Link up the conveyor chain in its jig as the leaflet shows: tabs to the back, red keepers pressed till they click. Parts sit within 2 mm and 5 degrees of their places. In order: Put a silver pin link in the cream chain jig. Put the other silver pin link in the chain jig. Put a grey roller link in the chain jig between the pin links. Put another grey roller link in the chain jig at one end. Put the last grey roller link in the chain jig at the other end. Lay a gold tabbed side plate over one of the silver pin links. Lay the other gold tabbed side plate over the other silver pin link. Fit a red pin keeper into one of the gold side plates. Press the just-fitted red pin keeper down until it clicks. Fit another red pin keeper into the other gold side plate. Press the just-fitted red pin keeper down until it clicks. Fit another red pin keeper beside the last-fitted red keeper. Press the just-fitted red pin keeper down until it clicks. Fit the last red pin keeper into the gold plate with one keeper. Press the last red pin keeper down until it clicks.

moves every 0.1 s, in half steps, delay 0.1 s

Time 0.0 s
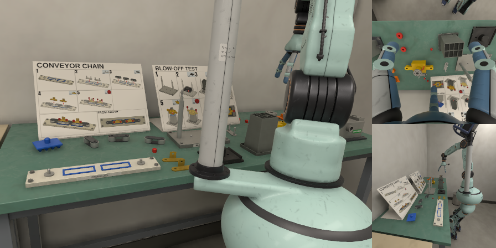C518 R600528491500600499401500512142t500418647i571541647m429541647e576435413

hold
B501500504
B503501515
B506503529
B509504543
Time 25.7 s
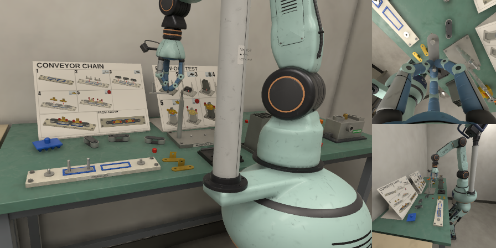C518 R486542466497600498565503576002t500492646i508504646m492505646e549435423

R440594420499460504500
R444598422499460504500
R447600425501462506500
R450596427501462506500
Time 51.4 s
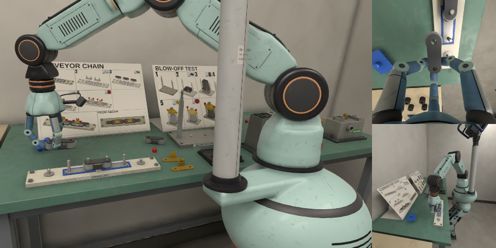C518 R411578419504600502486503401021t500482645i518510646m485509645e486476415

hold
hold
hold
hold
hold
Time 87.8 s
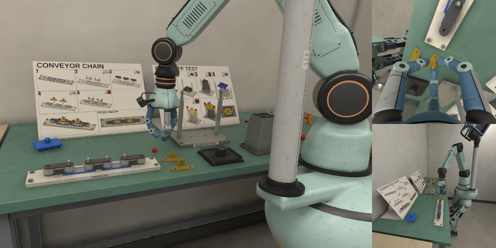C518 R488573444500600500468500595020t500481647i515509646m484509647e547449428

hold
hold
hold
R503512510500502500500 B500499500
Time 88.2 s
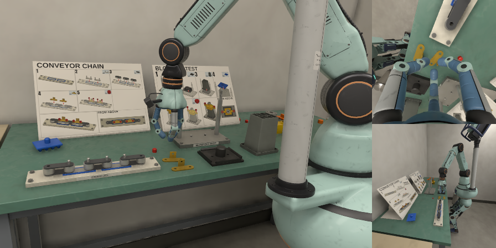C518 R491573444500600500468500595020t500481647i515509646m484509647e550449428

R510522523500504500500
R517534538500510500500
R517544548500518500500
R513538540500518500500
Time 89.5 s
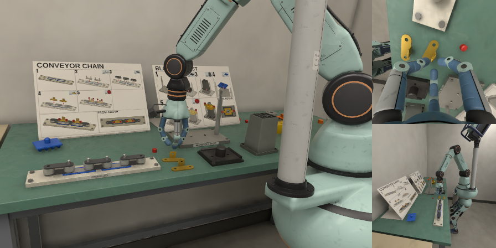C518 R496584455501600500482500598020t500481647i515509646m484509647e547454435

R499522502
R500534503
R500538503
R500534503500500503500
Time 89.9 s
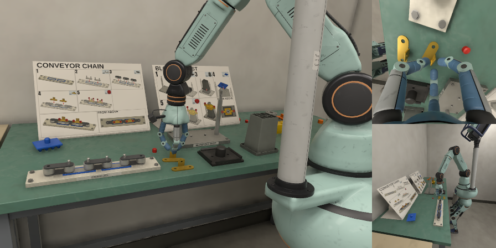C518 R496589456501600500482500598020t500481647i515509646m484509647e545456436

R500526500
R500514500
R500506500
hold
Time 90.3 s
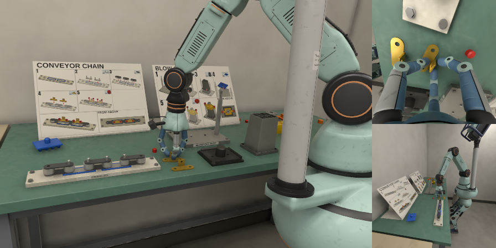C518 R496594456500600500482500598020t500481646i515509646m484509647e542459438

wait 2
Rt500505500i496498500m504497500
hold
Rt500505500i496498500m505497500
Rt500505500i496498500m505497500
Rt500505500i496498500m505498500
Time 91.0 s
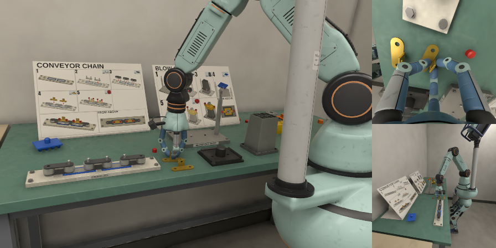C518 R496594456500600500482500598010t500487646i512507646m488506647e542459438

Rt500505500i496497500m505497500
Rt500499500i496497500m505497499
Rt500503499i497498499m504497498
Rt500508496i492495494m509494494
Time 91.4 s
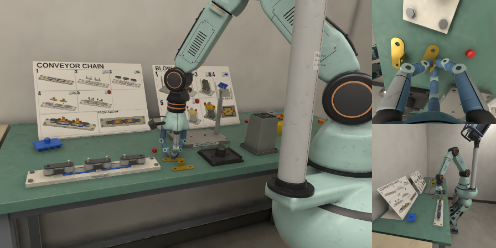C518 R496594456500600500482500598004t500489647i508505647m493505648e542459438

Rt500513493i487492490m513491490
Rt500514492i486491489m514490489
Ri486491490
Rm513490491
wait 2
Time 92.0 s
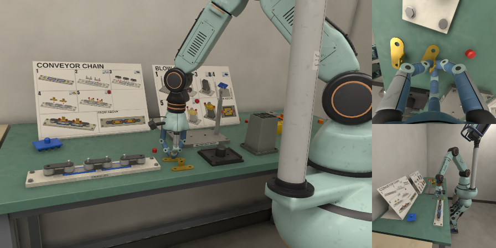C518 R496594456500600500482500598000t500491646i506505645m495505646e542459438

R500482500
R497462498500498500500
R474438488500492500500m515490490
R446424479500486500500
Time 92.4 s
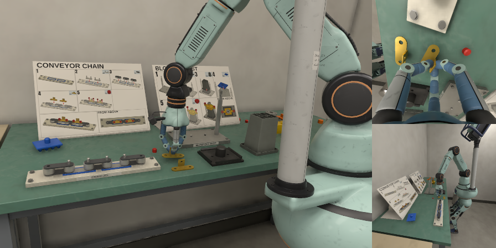C518 R494586455499600500480500598000t500491646i506505645m495505646e545456435

R415426466500480500500
R396442459498476499500
R383466456498480499500
R381488458500486500500
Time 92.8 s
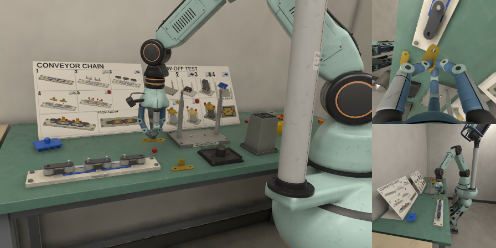C518 R472574447500600500465500594000t500491646i506505645m495505646e539458429

R393508462500490500500
R414520468499494502500
R440522477
R462516487500498503500
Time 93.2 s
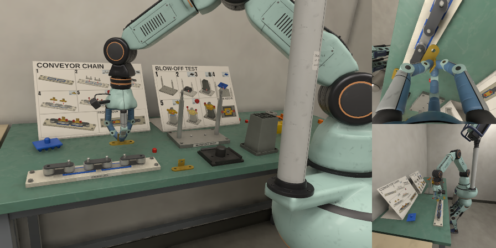C518 R454576440501600499460501592000t500491646i506505645m495505646e528467426

R482508494
hold
hold
hold
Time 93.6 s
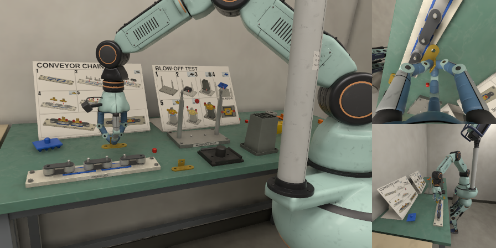C518 R451578439500600500460500592000t500491646i506505645m495505646e525471425

R500500500
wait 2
R504502488498500499500
R508502476495500496500
R511504473495500496500
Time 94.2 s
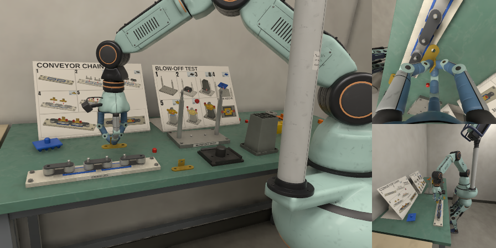C518 R451578437500600499460501592000t500491646i506505645m495505646e525471425

R510508477496500499500
R505510486496500499500
R502512494
R500514497
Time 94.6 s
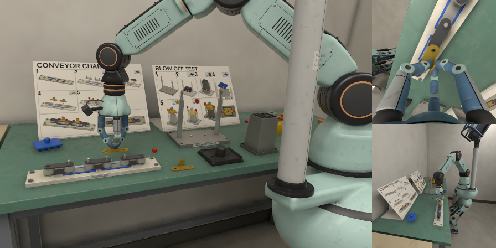C518 R453580433502600496460505591000t500491646i506505645m495505646e525471424

R500514500
R500514500
R500512500
R500508500
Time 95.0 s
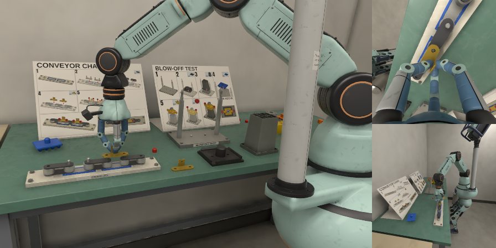C518 R453583433502600496460505591000t500491646i506505645m495505646e524473424

hold
hold
R500500500
hold
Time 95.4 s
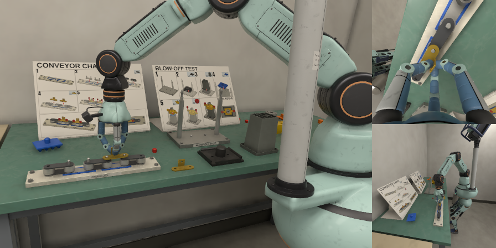C518 R453584433502600496460505591000t500491646i506505645m495505646e523473424

hold
R500506500
R500510500
hold
R500502500
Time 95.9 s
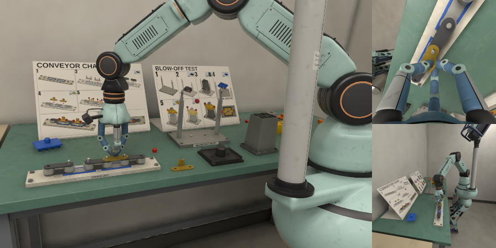C518 R453585433502600496460505591000t500491646i506505645m495505646e523474424

hold
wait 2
Rt500507497i493495496m507495495
Rt500501500i499500500m501500500
Rt500498500i502501500m498501500
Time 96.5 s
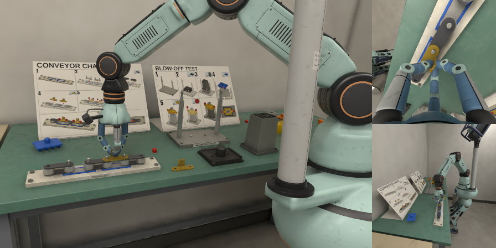C518 R453585433502600496460505591000t500490646i506505645m495505646e523474424

Rt500496500i503502500m497502500
Rt500493500i506503500m492503500
Rt500492500i506502500m491503500
Rt500492500i505502501m494502500
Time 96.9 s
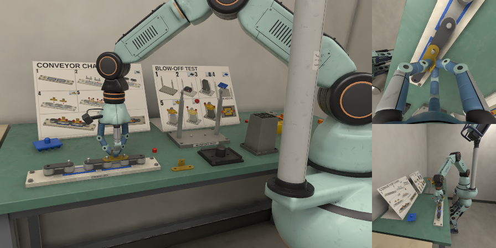C518 R453585433502600495460505591011t500485646i511507646m489507646e523474424

Ri503501501
Rt500498500
Rt500501500i501500500
Rt500502500i501500500
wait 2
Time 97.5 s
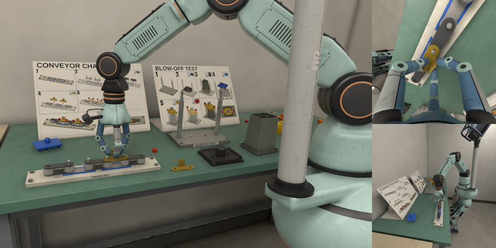C518 R453585433502600495460505591020t500481646i515509647m485509646e523474424

R500486500i501500500m499500500
R503470500
R519450502
R539440505
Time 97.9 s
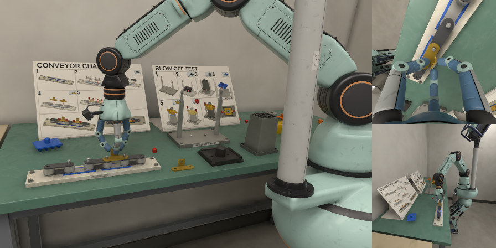C518 R454579433502600496460505591021t500481646i516509647m484509646e526469424

R571458509503502500500
R600484513
R615502517503502500500
R614512518504502501500
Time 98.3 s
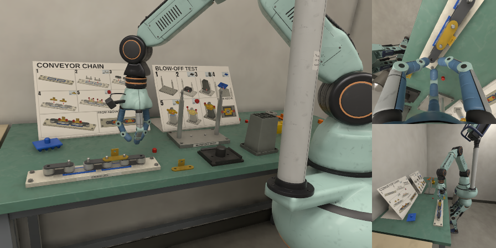C518 R474574436501600497461503592021t500481646i516509647m484509646e540456425

R608526519
R602536522503498500500
R586536520
R566530515501502498500
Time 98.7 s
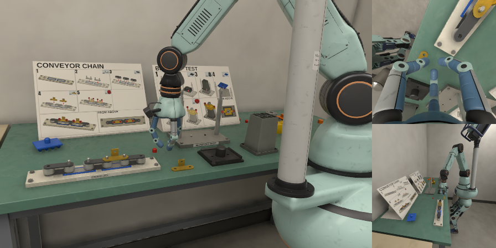C518 R496580440500600499460501592021t500481646i516509647m484509646e549450427

R547522511501504498500
R530514507
R515506504500502500500
hold
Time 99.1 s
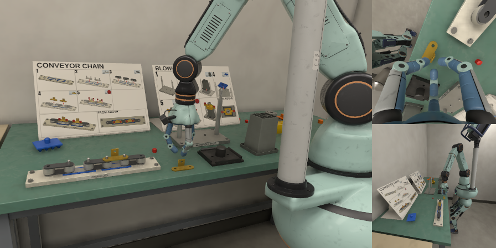C518 R503584441500600500462500593021t500481646i516509647m484509646e551449429

hold
hold
R500502500
hold
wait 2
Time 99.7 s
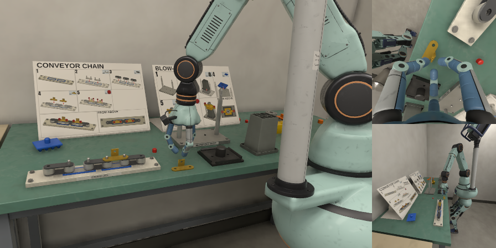C518 R503584441500600500463500593021t500481646i516509647m484509646e551449429

R500510500
R502524501
R500534503500498500500
R500538503
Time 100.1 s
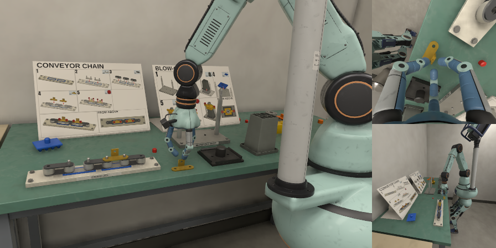C518 R503588442500600500462501593021t500481646i516509647m484509646e548451430

R502534501
R502524501
R500514500502498501500
R500506500
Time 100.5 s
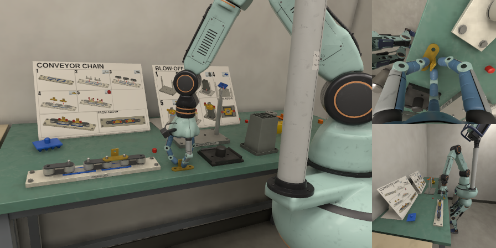C518 R503594442500600500461500592021t500481646i516509647m484509646e544455432

hold
Rt500501501
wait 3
Rt500506500i496498500m504498500
hold
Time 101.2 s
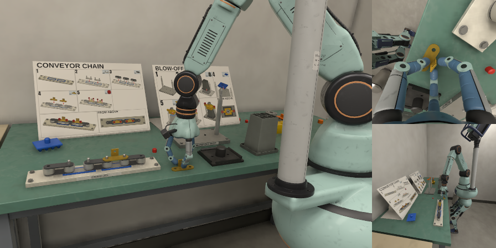C518 R503594442500600500461500592020t500482647i516509647m484509646e544455432

Rt500506500i496498500m504498500
Rt500505500i495498500m504498500
Rt500505500i495498500m504498500
Rt500499500i495497500m504498500
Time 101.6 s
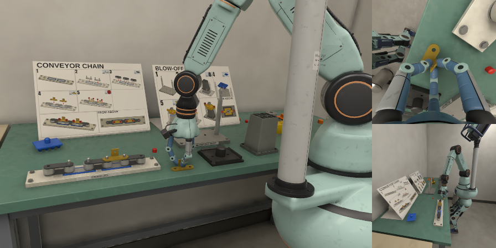C518 R504594442500600500461500592007t500490647i510507647m489507647e544455432

Rt500503498i497497498m503497498
Rt500508495i492493494m508494494
Rt500514493i487491490m513491491
Rt500514493i488491491m512491492
Rm510491493
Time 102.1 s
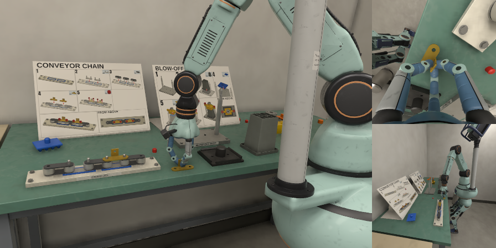C518 R503594442500600500461500592001t500491646i506505645m494505645e544455432

Rt500512494i490490492
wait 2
R500486500
R496470499t500512493i491490492m509490493
R483446492
R466430485
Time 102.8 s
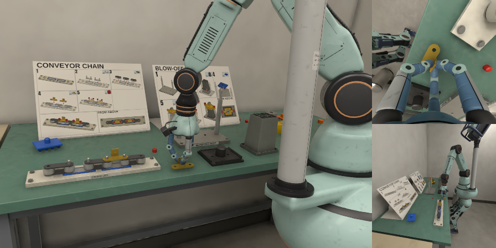C518 R503591442500600500461500592001t500491646i506505645m494505645e546453431

R442430474498498499500i488492492m512492492
R423444466498496499500
R423456466498492499500
R437464470500492500500
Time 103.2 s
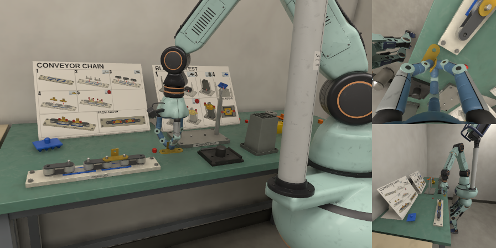C518 R489576436500600500459500591000t500491646i506505645m494505645e547450424

R457474480499494502500
R474484488499494502500
R486494495
hold
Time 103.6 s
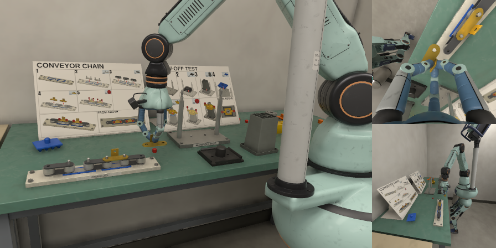C518 R481571432500600500455500589000t500491646i506505645m494505645e546450423

R500500500
hold
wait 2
B502502500
B510508500
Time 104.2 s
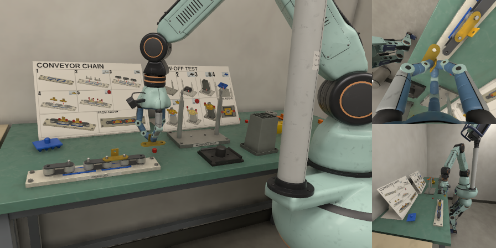C518 R480571432500600500454500589000t500491646i506505645m494505645e545451423

B521517500
B531524500
B538529500
B540530500
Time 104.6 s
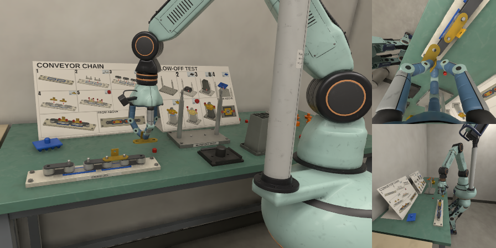C518 R472570437500600500454500589000t500491646i506505645m494505645e537450427

B536528501
B530523501
B521516500
B510508500
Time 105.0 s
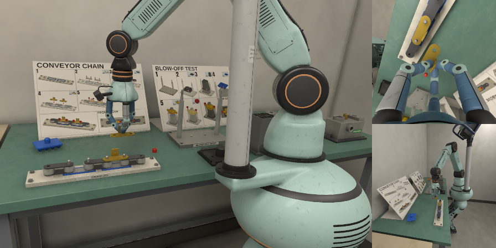C518 R452571447500600499454501589000t500491646i506505645m494505645e517451438

hold
hold
hold
hold
